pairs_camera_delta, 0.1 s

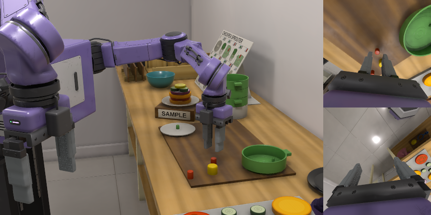R -177 108 639, 3 95 31, 40 -29 87, 94. L 149 108 1189, 3 95 31, 74 18 -65, 29. Base. Camera 543, -3 -95 -31

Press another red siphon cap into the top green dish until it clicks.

R: position x=+0 y=+0 z=+0 | L: position x=+1 y=+29 z=+9 rotation rx=+0.0 ry=+0.0 rz=+0.1 | base forward=+0 left=+0 turn_left=+0.0
